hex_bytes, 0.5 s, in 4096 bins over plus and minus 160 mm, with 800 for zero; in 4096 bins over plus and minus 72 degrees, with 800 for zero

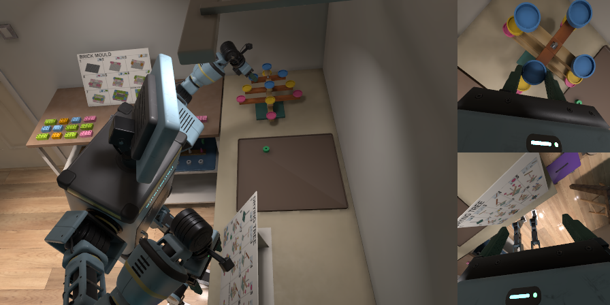R -164 871 367, 0 100 0, -40 0 -92, 110. L -15 1042 1388, 43 87 23, 45 1 -89, 46. Base. Camera 1274, -9 75 66, 99 12 0

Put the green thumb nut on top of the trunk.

80080080080080080000080980079D8008008006F3800800800
